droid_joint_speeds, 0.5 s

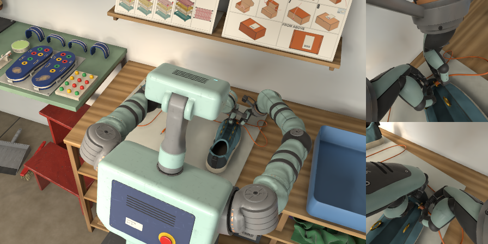R joints 96 33 -88 49 131 -64 49, 654 -44 65, -46 37 -81, 89 17 -43, 0, tips 15 31 91, 16 45 92, 6 38 52. L joints 89 26 -71 71 70 -82 99, 654 -14 76, -1 -9 -100, -100 -6 2, 5, tips 15 -27 90, 15 -52 92, 5 -36 62. Torso joints 165. Base. Camera -447 -247 1123, 66 28 -70, 43 -90 5

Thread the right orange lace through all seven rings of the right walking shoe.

[0.04, -0.02, -0.08, -0.02, 0.07, 0.03, -0.02, 1.00, 0.000, 0.000, 0.000, 0.000, 0.000, 0.000, 0.000, 0.000, 0.000, -0.01, -0.02, 0.00, -0.03, -0.02, 0.02, -0.01, 0.99, 0.000, -0.006, 0.000, 0.002, 0.008, 0.000, 0.000, 0.000, 0.000, 0.000, 0.000, 0.000, 0.000]
